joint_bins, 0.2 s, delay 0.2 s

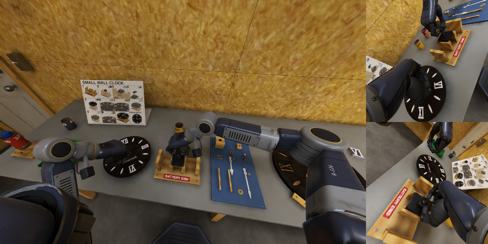R joints 18 82 -94 91 93 -52 -21, 413 79 119, 0 -3 -100, 1 100 -3, 12, tips 17 27 107, 18 64 108, 7 44 67, -10 41 60, -22 41 55. L joints 93 27 -54 126 63 -110 -34, 329 304 143, 0 -1 -100, -83 56 0, 0, tips 17 -39 106, 19 -51 108, 6 -44 68, -9 -41 61, -21 -40 55. Torso joints 651. Base. Camera 114 13 635, 70 10 -70, 15 -99 0

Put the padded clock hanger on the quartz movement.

129 127 127 129 126 130 129 0 128 128 128 128 128 128 128 128 128 128 128 128 128 128 128 128 128 128 128 128 128 128 1 128 128 128 128 128 128 128 128 128 128 128 128 128 128 128 128 128 128 128
